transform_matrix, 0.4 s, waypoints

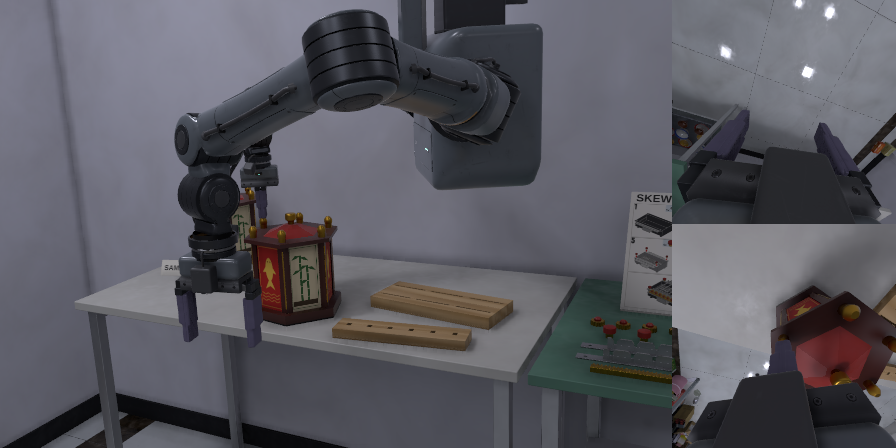R 442 -508 247, -1 0 -100, -100 -1 1, 0. L 443 327 243, 0 0 -100, 94 -34 0, 94. Base. Camera 282 1315 628, -2 -97 -23, -100 3 -5
right matrix: 0.007 -1.000 -0.006 0.442 -1.000 -0.007 0.001 -0.508 -0.001 0.006 -1.000 0.247; gripper: 0.000
left matrix: 0.343 0.939 0.002 0.443 0.939 -0.343 -0.002 0.327 -0.001 0.002 -1.000 0.243; gripper: 0.094
base: 0.000 0.000 0.000

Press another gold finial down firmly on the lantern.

right matrix: -0.026 -1.000 0.003 0.437 -1.000 0.026 0.003 -0.494 -0.004 -0.003 -1.000 0.270
left matrix: 0.343 0.939 -0.001 0.440 0.939 -0.343 0.001 0.330 0.000 -0.001 -1.000 0.243
